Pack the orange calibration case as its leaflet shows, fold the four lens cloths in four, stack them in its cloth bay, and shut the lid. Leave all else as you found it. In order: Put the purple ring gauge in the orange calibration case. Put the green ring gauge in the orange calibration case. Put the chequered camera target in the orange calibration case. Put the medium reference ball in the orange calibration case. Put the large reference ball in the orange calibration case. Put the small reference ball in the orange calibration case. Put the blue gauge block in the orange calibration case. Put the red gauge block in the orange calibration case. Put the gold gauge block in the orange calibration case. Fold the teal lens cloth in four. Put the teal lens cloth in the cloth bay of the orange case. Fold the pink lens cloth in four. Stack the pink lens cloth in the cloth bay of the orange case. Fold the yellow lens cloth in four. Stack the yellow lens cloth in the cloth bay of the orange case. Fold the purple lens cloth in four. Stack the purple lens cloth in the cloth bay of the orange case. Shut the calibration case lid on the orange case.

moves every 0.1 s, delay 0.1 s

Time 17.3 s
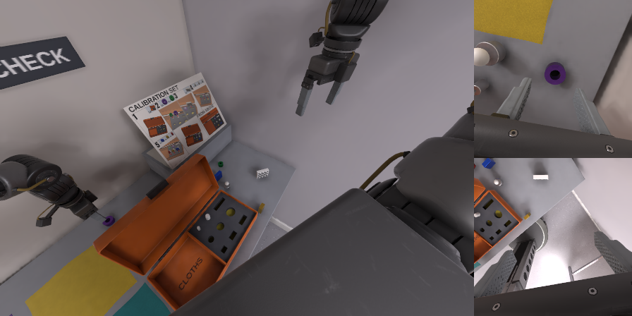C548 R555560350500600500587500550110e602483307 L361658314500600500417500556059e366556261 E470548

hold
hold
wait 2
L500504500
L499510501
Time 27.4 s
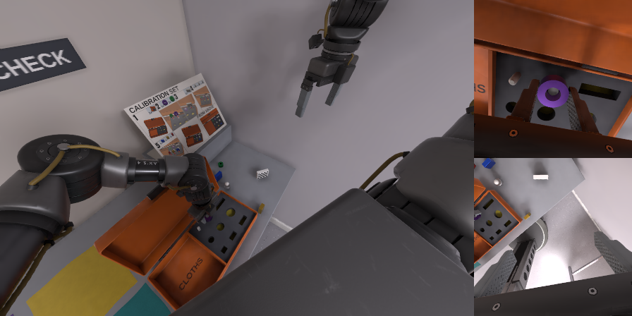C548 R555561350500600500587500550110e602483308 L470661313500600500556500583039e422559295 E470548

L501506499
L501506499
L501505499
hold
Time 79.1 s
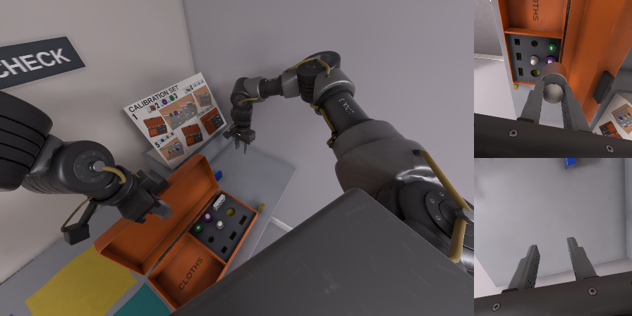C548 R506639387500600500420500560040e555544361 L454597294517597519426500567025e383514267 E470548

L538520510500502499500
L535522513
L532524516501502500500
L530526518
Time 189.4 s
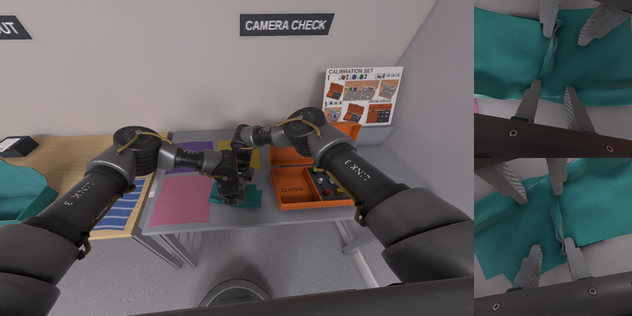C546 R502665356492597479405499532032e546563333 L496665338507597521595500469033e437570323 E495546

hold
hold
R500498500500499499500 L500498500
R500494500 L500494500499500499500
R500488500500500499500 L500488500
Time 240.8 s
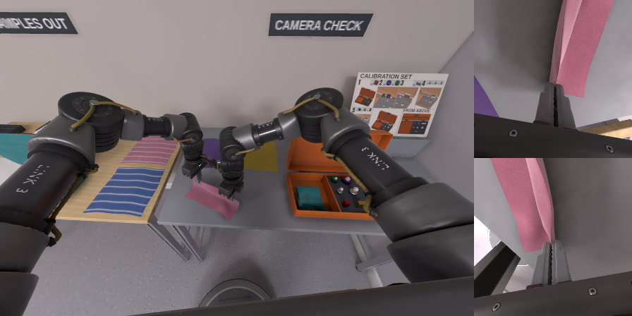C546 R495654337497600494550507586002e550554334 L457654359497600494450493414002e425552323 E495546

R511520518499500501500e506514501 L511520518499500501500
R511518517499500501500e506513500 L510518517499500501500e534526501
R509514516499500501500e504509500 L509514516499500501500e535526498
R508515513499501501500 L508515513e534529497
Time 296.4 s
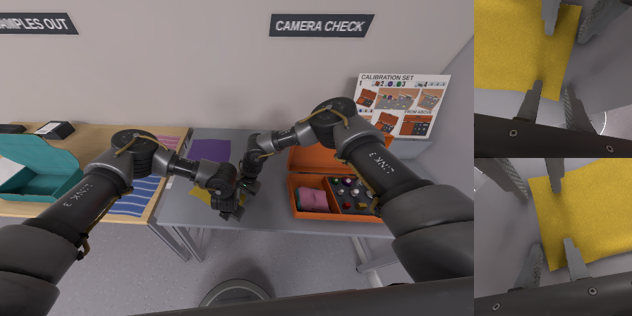C546 R505665341484597482415496553031e562558335 L495665324509597522584504447030e435572322 E495546

L501503501
hold
R499503500500500501497 L500503501500499500497
R498503500 L499502501
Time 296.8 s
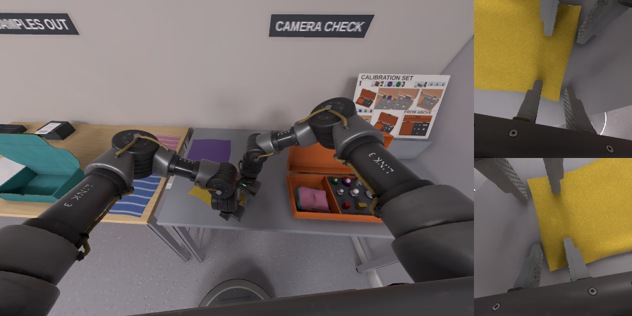C546 R505665341484597482415496553031e562558335 L495665325509597523584504447030e435572323 E495546

R497503501 L498502502501500501493
R496503501500500502495 L497502502
R495502502501500502491 L497502502501500501496
L496503503
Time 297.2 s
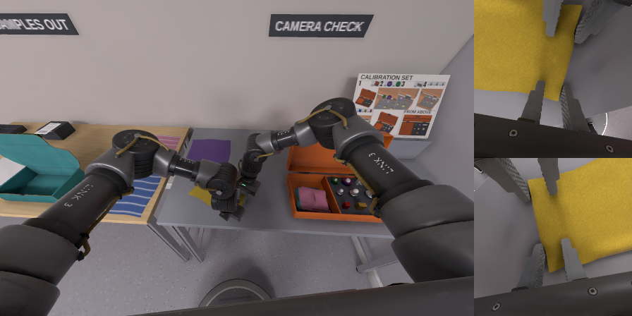C546 R505665341483597482416495553021e561558335 L495665325509597523584505447021e435572323 E495546

R497502502500500501495 L497503503500500501495
R496503502 L496502503
R497502502500500501497 L496502503500500501497
R497502502501500501500 L496502503501500501500
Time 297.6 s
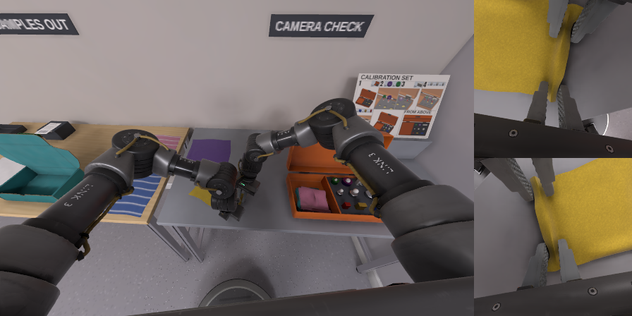C546 R504665342482597483416494553013e561559335 L494665326508597524584506447012e435572323 E495546

R497502502501500501494 L496502503501500501495
R496502502 L496502503
R496502502500500500497 L496503503500500500497
hold
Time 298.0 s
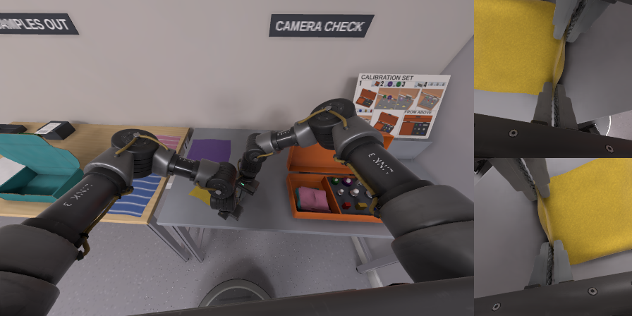C546 R503665342481597483416493553004e561559335 L493665326507597525584507447003e435572323 E495546

R499503501 L498502501
hold
L499502501500500500497
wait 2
R498497502 L497497502
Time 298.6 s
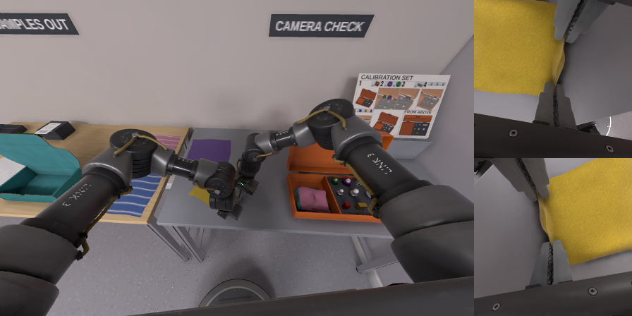C546 R502665342481597483416493553004e561559335 L493665327507597525584507447003e434572323 E495546

R496491504500501500500 L494491505499501500500
R494484507500502500500 L492484508499502500500
R493480508500503500500 L492480509500503500500
R493476509500504500500 L491476510500504500500
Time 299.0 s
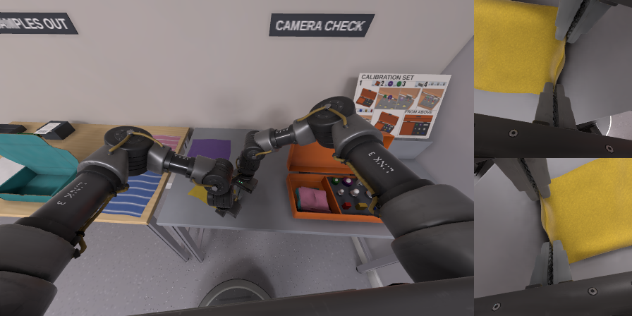C546 R501662343481597484416493554004e560557334 L491662328508597524584507446003e432569322 E495546

R494474511500505500500 L491474512500505500500
R494472513500506500500 L491472515500506500500
R494470515500507500500 L491471516500506500500
R495469514500507500500 L492468518500507500500e485472500
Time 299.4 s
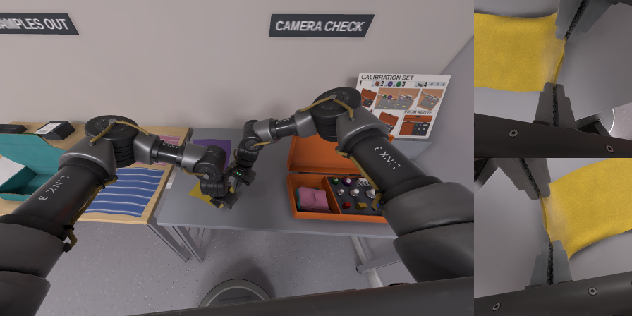C546 R498651348480597485421492561004e560549335 L487651334509597524580507440003e424559323 E495546

R496467515500507500500 L493467518500508500500e487470499
R499465515500508500500 L495465519500508500500
R501464516500509500500 L497464519500508500500
R503464516500509500500 L499464520500509500500
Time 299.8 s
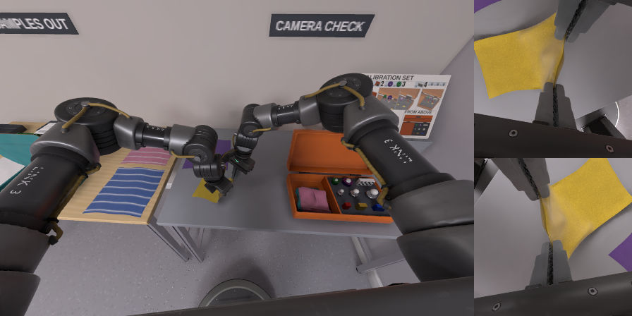C546 R497640354478597487426492567004e561544334 L485639340512597523574507433003e420551323 E495546

R505464516500509500500e504476496 L501464520500509500500
R508463515499509500500 L504464519500509500500
R511463514500509500500 L506463519500509500500
R513463514500509500500 L509463519500509500500
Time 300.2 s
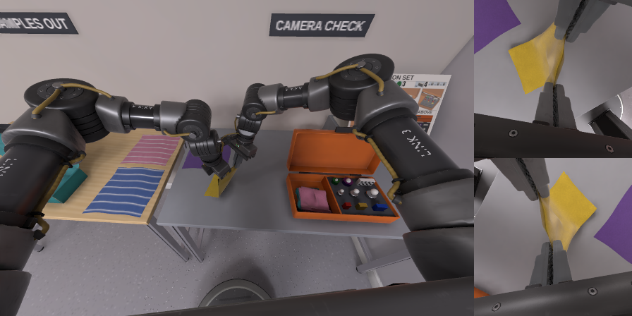C546 R499625360477597490435493576004e563534333 L485625347514597521566507425003e418541322 E495546

R515465513500508500500 L512464517500509500500
R517465513500508500500 L514465516500508500500
R518465511500508500500 L515465516501508500500e517474496
R518467510500508500500 L516467514500507500500
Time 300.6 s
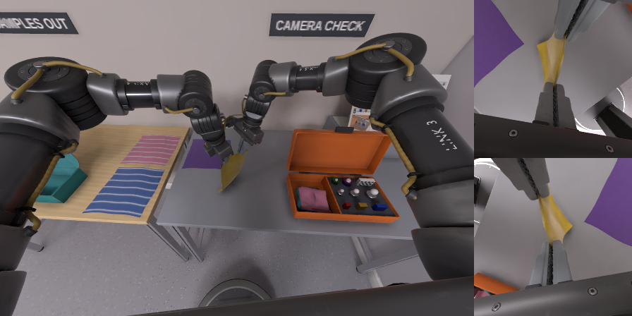C546 R504611365476597493444492583004e568526331 L489611354517597519556507417003e422532321 E495546

R519469509499507500500 L517469513500507500500
R519471509500506500500 L517471512500506500500
R518473509500505499500 L516473512501506500500
R516475508500505499500 L515475511501505500500
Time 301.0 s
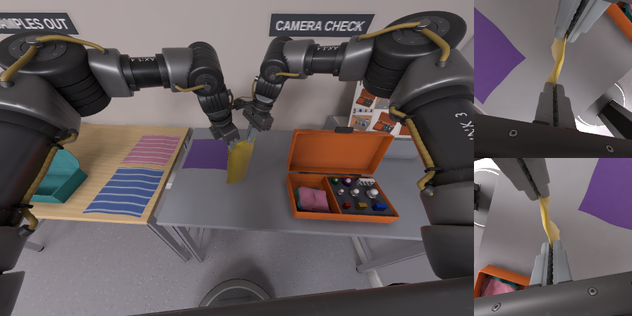C546 R512599369475597495452493588004e573520328 L495599360518597517548507413003e429524319 E495546

R515478507500504500500 L514478509500504500500
R513481506500503500500 L512480508
R511485505 L510484506500501500500
R506490503 L506491504
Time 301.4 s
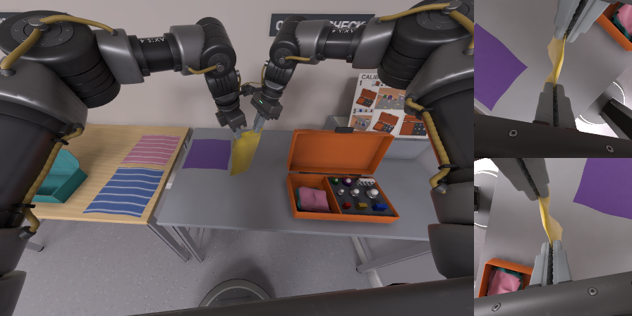C546 R518590372475597496457492590004e576515326 L501590363519597516543507410003e437519317 E495546

R502496501 L502496502
hold
hold
R500500500
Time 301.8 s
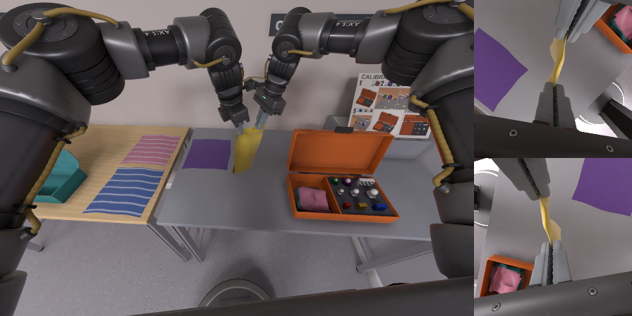C546 R519588372475597496457493590004e576513325 L503587364519597517543507410003e440518317 E495546

hold
hold
hold
hold
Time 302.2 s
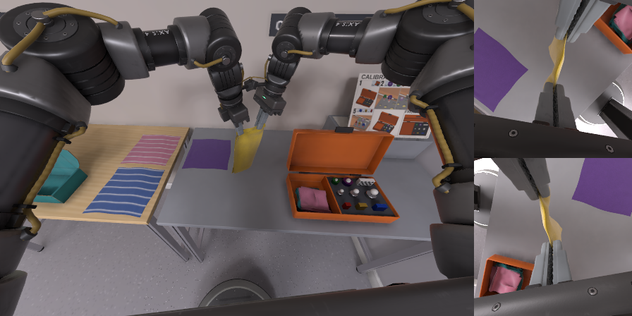C546 R519588372475597496457493590004e576513325 L503587364519597517543507410003e439518317 E495546

hold
hold
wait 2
B500500499
B500500492
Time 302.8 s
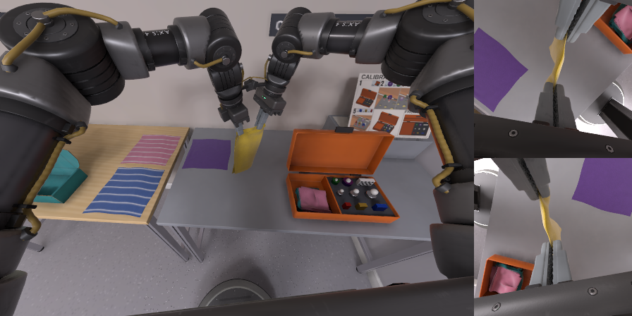C546 R519588372475597496457493590004e576514325 L503587364519597517543507410003e439518317 E495546

B500500479
R502500500 L502500499 B500500464
L504500499500501501500 B500500450
R505500500500501501500 B500500440
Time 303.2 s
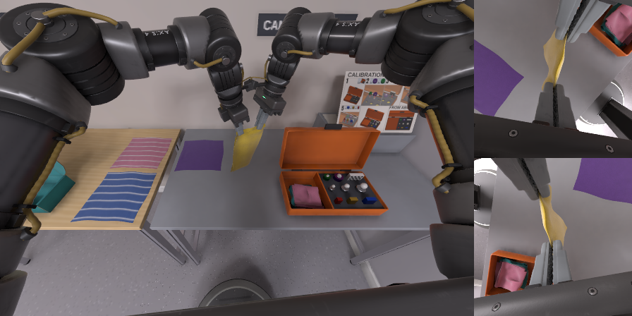C546 R520588372476597496457493590004e575513326 L503587364520597517543507410003e438518316 E495546

B500500432
L501500499 B500500427
B500500425
B500500427
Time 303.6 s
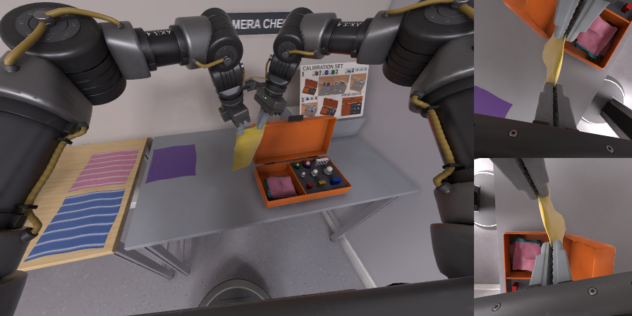C546 R520588373475597496458493591004e573514327 L503588364519597516542507410003e437518315 E495546

B500500433
B500500442
B500500453
R498499499 L498499500 B500500468
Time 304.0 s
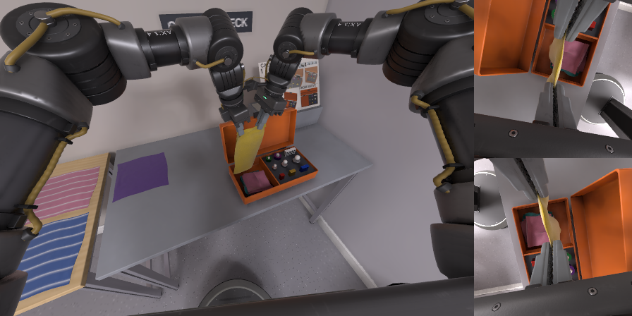C546 R520588373475597496458492591004e574514326 L503588364519597516542507410003e438518315 E495546

B500500482
R496500500 L496500500
R497500500
L498500500
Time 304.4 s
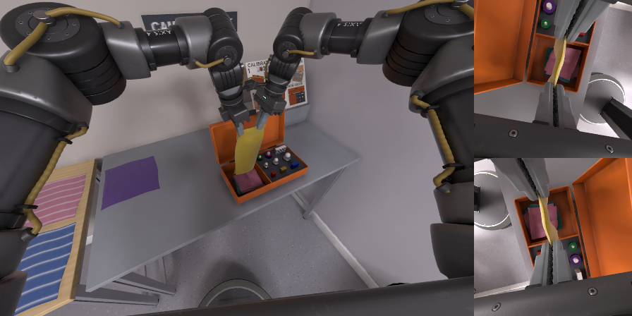C546 R519588373475597496458492590004e576514325 L503588364519597517542507410003e440518317 E495546

hold
hold
hold
hold
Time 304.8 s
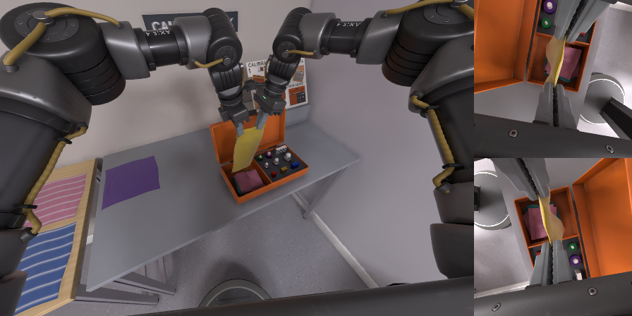C546 R519588372475597496458493591004e576514325 L503587364519597516542507410003e440518317 E495546

R499500500
hold
hold
hold
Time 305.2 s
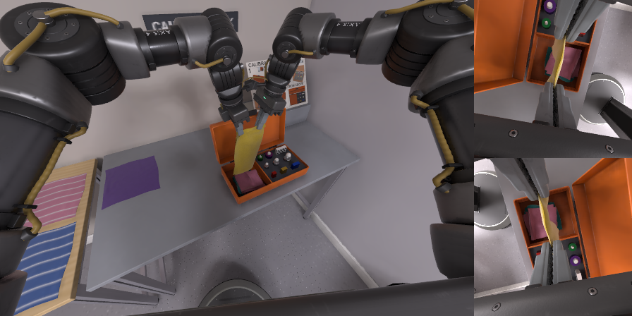C546 R519588373475597496458493591004e576514325 L503587364519597516542507410003e440518317 E495546

hold
hold
hold
hold
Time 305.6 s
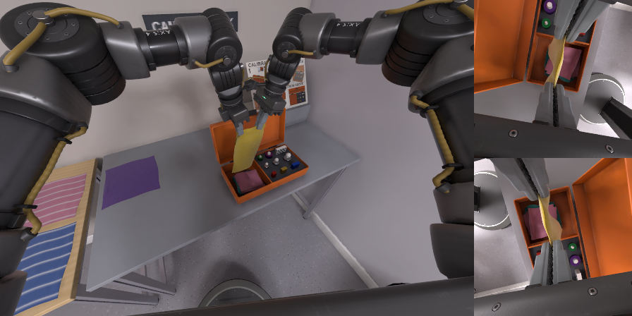C546 R519588373475597496458493591004e576514325 L503587364519597516542507410003e440518317 E495546

hold
hold
hold
hold
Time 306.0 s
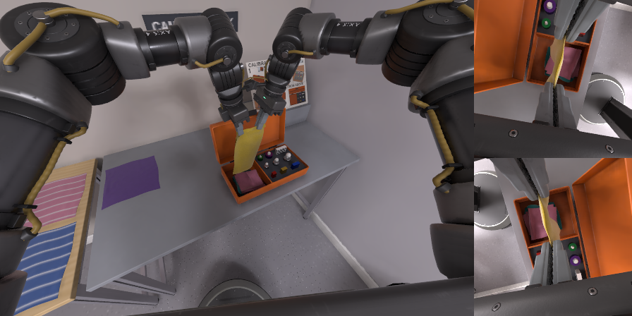C546 R519588373475597496458493591004e576514325 L503587364519597516542507410003e440518317 E495546

hold
hold
hold
hold
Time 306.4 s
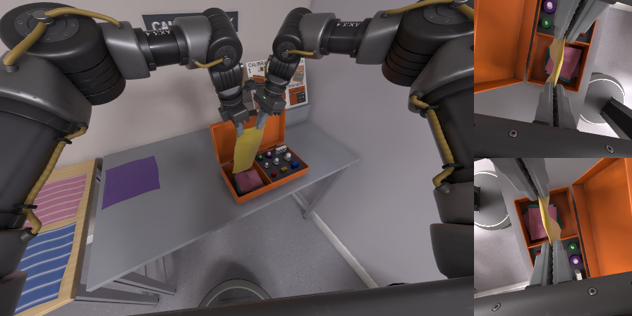C546 R519588373475597496458493591004e576514325 L503587364519597516542507410003e440518317 E495546

hold
hold
hold
hold
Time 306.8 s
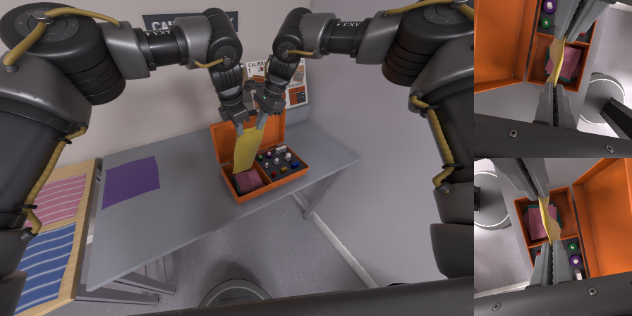C546 R519588373475597496458493591004e576514325 L503587364519597516542507410003e440518317 E495546

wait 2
R496501503 L496502503
R492502506 L492504506e496499500
R490503507 L490507507e495499500
R491504507 L491509507e496500500
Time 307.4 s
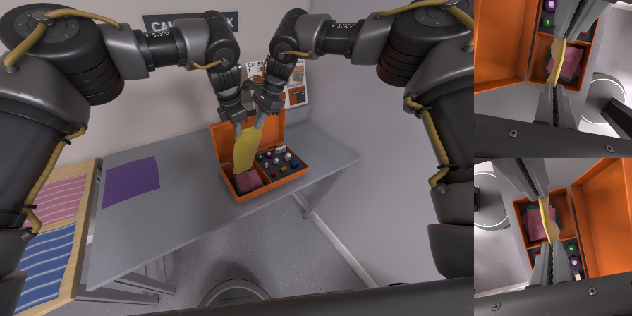C546 R517588374475597496458493591004e574514326 L501589366519597516542507410003e439518317 E495546

R493505505 L493510505e496503501
R496506503500500500500 L496510503
R499508502 L498511501
R500511500 L499512500499500500500
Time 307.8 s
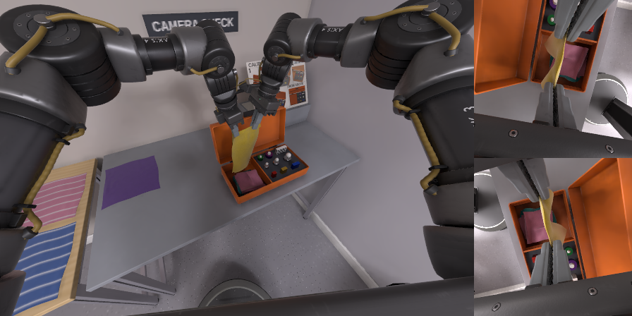C546 R515590376475597496458493590004e570516326 L499592368519597516542507410003e438518317 E495546

R500514499499500500500 L499514500
R500515499 L500515499
R501513499 L501515498
R502511497500500499500 L502512497499500499500
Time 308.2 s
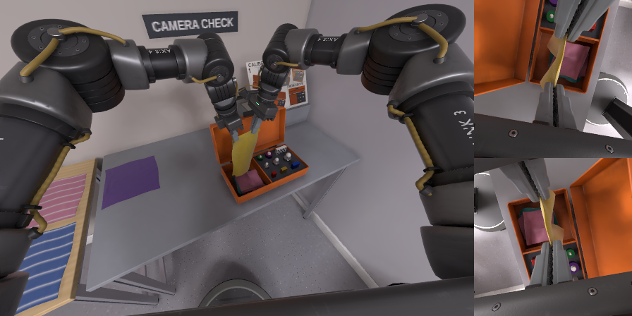C546 R515596376475597495458494590004e570519328 L499598368519597516542506410003e437522318 E495546

R503509494 L503510494
R504508492 L503508491
R505508491499500500500 L504508490
R505508489 L505509489
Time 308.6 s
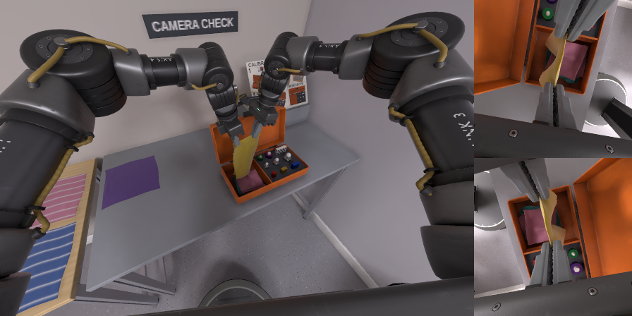C546 R516599373476597495458494590004e573521328 L500602365520597515542505410003e436525319 E495546

R505510489 L505511489499500500500
R506512489499500500500 L505512488
R506513488 L505513488
R506514487499500499500 L506514487499500500500
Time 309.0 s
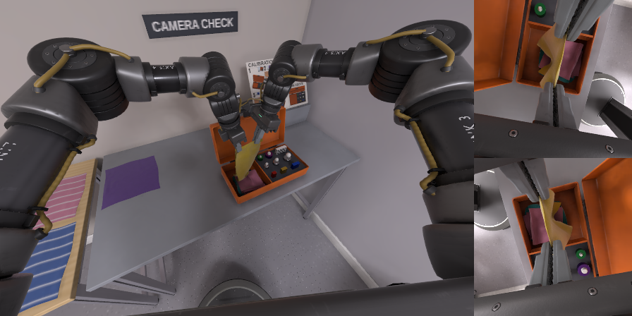C546 R518604369476597494458495590004e577523329 L502606361520597514542504410003e436527320 E495546

R506515486 L506516486
R507517486 L507518485
R508519486499500500500 L507518486499500499500
R508520485 L507519485e502511503
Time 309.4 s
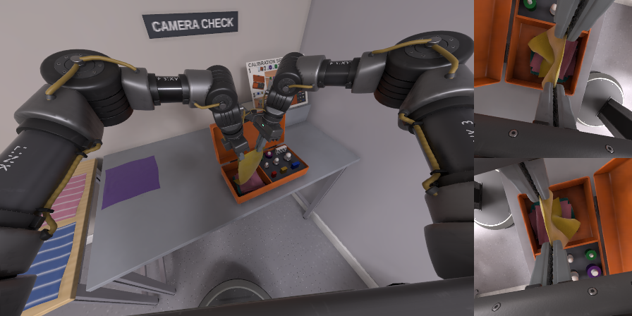C546 R521610364477597493458496590004e582526329 L504612356520597513543504410003e436531321 E495546

R507519485 L507520485e502509502
R507519485 L507520485
R507517486 L506518486
R506516487 L506516487
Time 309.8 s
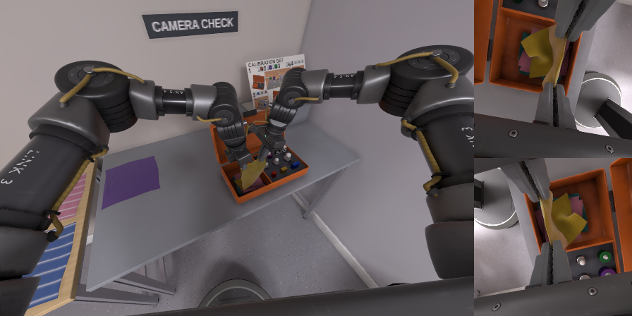C546 R524618358477597492458497591004e588531329 L507620350521597513543503410003e437535322 E495546

R505513489499501500500e507505499 L505513489
R505511490 L505512489499500500500
R504508491 L504508491
R504506492 L503506492
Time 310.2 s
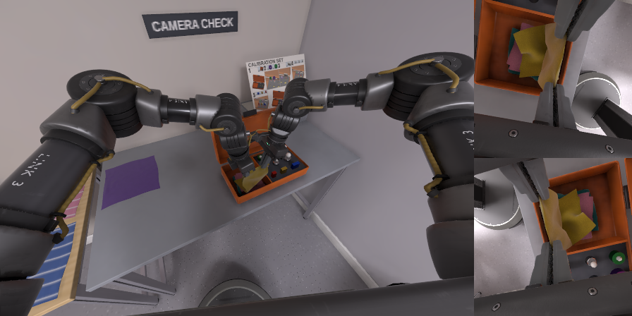C546 R526623354477597492458498591004e591533328 L509625346521597512543502410003e438539323 E495546

L502504495
R501501498
hold
hold
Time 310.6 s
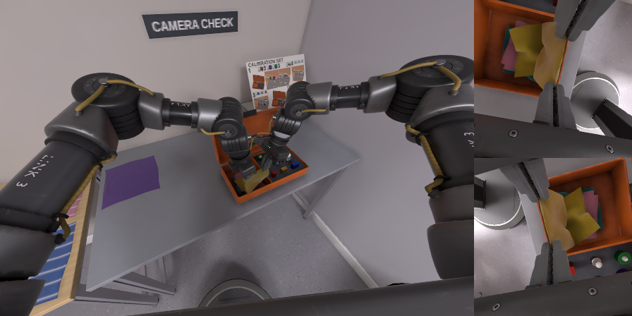C546 R526624352476597492458498591004e593534328 L510626344521597512543502410003e438540323 E495546

R500500500
R500497501 L499496501
R498492503 L498491503
R497485506 L497485505
R496481507 L496482506
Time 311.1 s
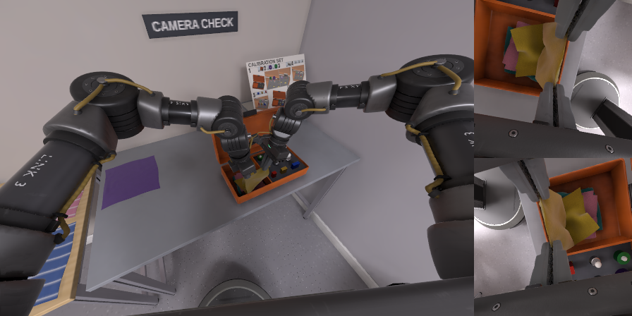C546 R526622353476597492458498591004e592533328 L509624345521597512543502410003e438538323 E495546

R497478506 L496479506
R497476505 L496477506
R498475504 L497475505
R498473504 L498473504
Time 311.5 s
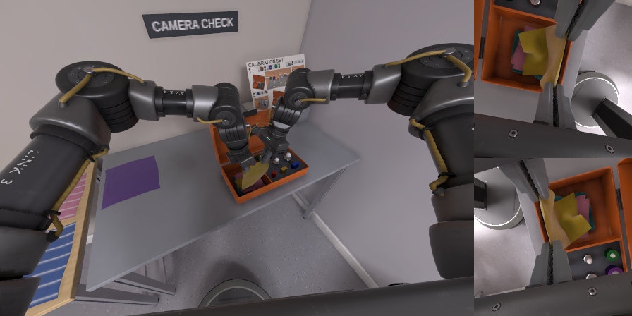C546 R525615355476597492458498591004e591529327 L508617347521597512543502410003e437535322 E495546

R498473503 L498473502
R498473502 L498473501e500480495
R499473501 L499474501e499479494
R500473500 L500474500
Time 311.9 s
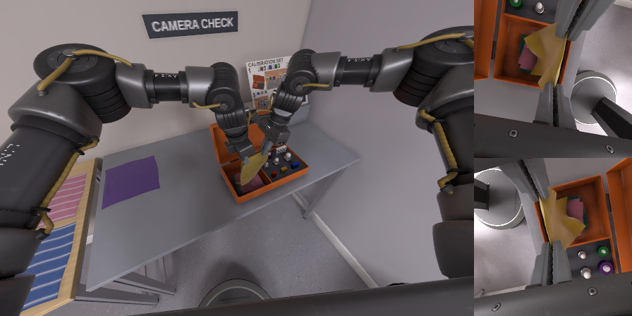C546 R524604357476597492458498591004e590522325 L507606349521597512543502410003e436526320 E495546

R500475499 L500476499
R501477498 L500477498
R501480497e500484493 L501479497
R502482496e500486494 L501482496
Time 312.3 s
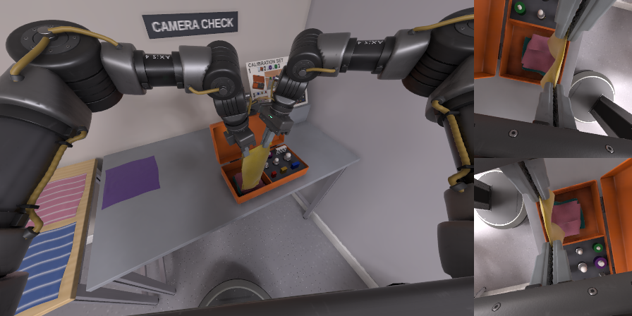C546 R524595356477597492458497591004e589518324 L507597348521597512543502410003e436521318 E495546

R501487497 L501487496
R501493498
hold
hold
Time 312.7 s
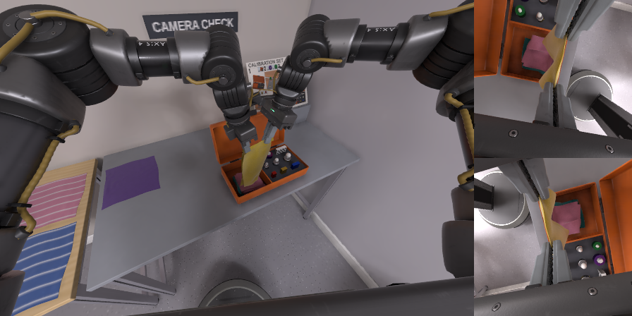C546 R524590355477597492458498591004e590514322 L508592347521597512543502410003e436518317 E495546

hold
hold
hold
hold
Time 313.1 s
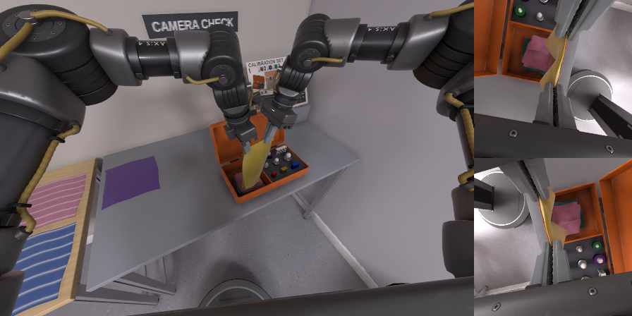C546 R525590355476597492458498591004e590514322 L508592347521597512543502410003e436518317 E495546

R500500500
L500500500
hold
hold
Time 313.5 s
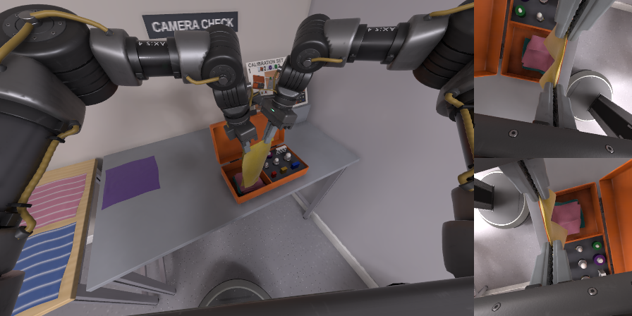C546 R524590355476597492458498591004e590514322 L508592347521597512543502410003e436518317 E495546

hold
hold
hold
hold
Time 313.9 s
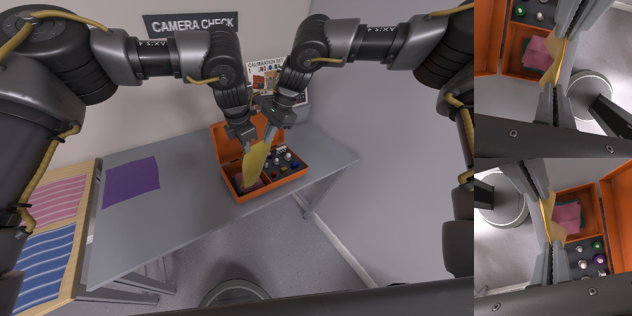C546 R524590355477597492458498591004e590514322 L508592347521597512543502410003e436518317 E495546

hold
hold
hold
hold
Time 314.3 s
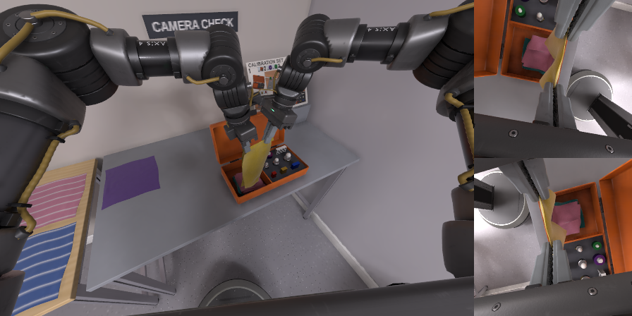C546 R525590355477597492458498591004e590514322 L508592347521597512543502410003e436518317 E495546

hold
hold
hold
hold
